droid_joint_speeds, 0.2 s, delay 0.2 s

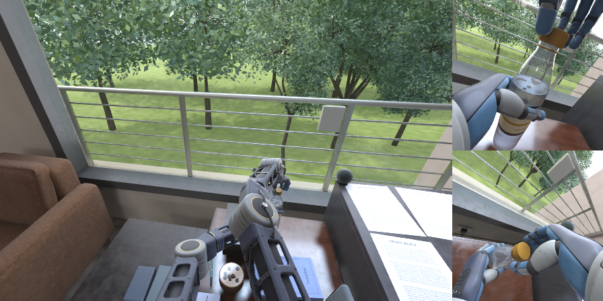R joints -29 79 -65 51 49 44 28, 934 -98 257, 0 0 -100, 81 -59 0, 47, tips 12 9 104, 17 69 105, 3 69 105, -10 69 102. L joints 16 117 91 55 -13 -13 -19, 940 -114 140, 36 -87 -34, -92 -39 0, 46, tips 13 -11 107, 18 -72 107, 4 -67 106, -10 -70 103. Torso joints 467. Camera 151 16 922, 85 15 -51, 17 -99 0

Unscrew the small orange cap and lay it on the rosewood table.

[0.07, 0.05, -0.05, -0.21, -0.06, 0.19, 0.27, 0.42, 0.000, 0.000, 0.000, 0.000, 0.000, 0.000, 0.000, 0.000, 0.000, 0.000, 0.000, 0.000, 0.00, 0.00, 0.00, 0.00, 0.00, 0.00, 0.00, 0.62, 0.000, 0.000, 0.000, 0.000, 0.000, 0.000, 0.000, 0.000, 0.000, 0.000, 0.000, 0.000, 0.000]
